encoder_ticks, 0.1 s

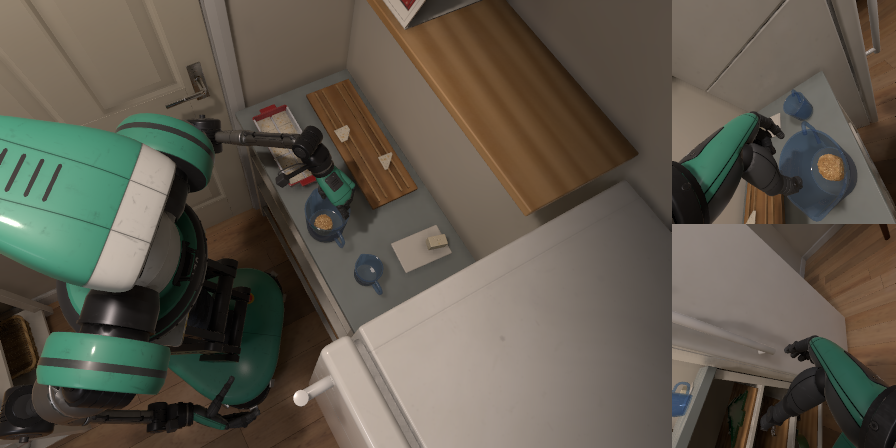R joints -51 16 -1 88 -1 37 113, 185 -235 767, 68 73 -11, 66 -67 -35, 96, tips 15 -12 123, 21 106 124, 4 106 125, -13 107 122, -28 104 102. L joints -8 36 12 132 53 -84 -22, 375 262 1007, 6 8 -100, -76 65 0, 45, tips 15 -6 124, 15 -87 125, 6 -43 74, -10 -42 64, -22 -41 58. Torso joints 366. Base. Camera 348 -225 2089, 3 37 -93, 99 9 7
1467,2226,2037,3054,2038,2474,3331,96,15,-12,123,21,106,124,4,106,125,-13,107,122,-28,104,102,1956,2461,2184,3550,2653,1095,1800,45,15,-6,124,15,-87,125,6,-43,74,-10,-42,64,-22,-41,58,366,0,0,2048

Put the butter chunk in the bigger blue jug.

1467,2226,2037,3055,2038,2474,3331,96,15,-12,123,21,106,124,4,106,125,-13,107,122,-28,104,102,2122,2463,2076,3418,2626,1097,1821,44,15,-6,124,15,-87,125,6,-43,74,-10,-41,65,-21,-40,59,365,0,0,2048
